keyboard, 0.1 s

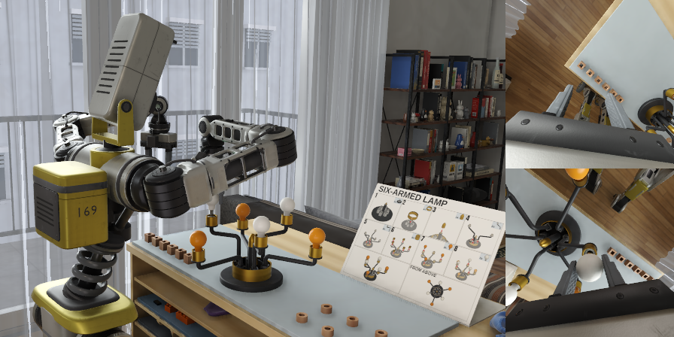R -106 379 1529, 1 100 -1, -100 1 5, 44. L -300 345 1786, 0 100 0, 93 0 -38, 60. Base. Camera 613, 1 18 98, 100 -3 0

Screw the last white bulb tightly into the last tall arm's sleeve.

R> f4 x2
